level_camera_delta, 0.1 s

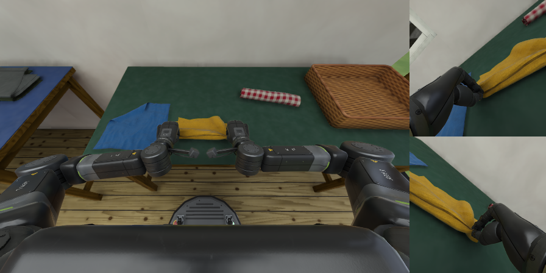R 105 497 317, 0 92 38, -2 -38 92, 0, tips 15 36 124, 21 48 125, 6 49 124, -12 47 122, -28 49 109. L -120 497 312, -1 93 37, 1 37 -93, 0, tips 14 -41 124, 20 -47 125, 4 -51 125, -13 -47 122, -28 -49 109. Base. Head 0 54. Camera 1333, 0 85 52, 100 0 0

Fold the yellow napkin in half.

R500510485505500500500t505534483i498481491m500493496r500500500l500500500 L500510485505500500500t506468484i499516492m500510495r500499500l500500500 B500500500
